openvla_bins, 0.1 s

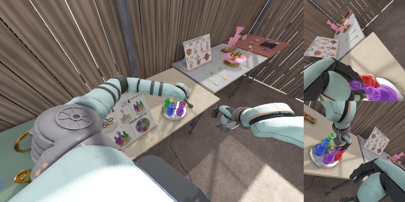R 277 86 432, 3 65 76, 10 -76 64, 38, tips 12 14 105, 20 65 106, 6 64 105. L 204 6 663, 3 59 81, -62 64 -45, 12, tips 13 -26 104, 20 -50 105, 6 -52 105. Base. Head 37 47. Camera 676, -3 -65 -76

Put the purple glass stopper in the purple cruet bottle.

128 128 128 128 128 128 121 128 128 128 128 128 128 128 128 128 128 129 128 126 127 129 0 128 128 128 128 128 128 128 128 128 128 128 128 128 128
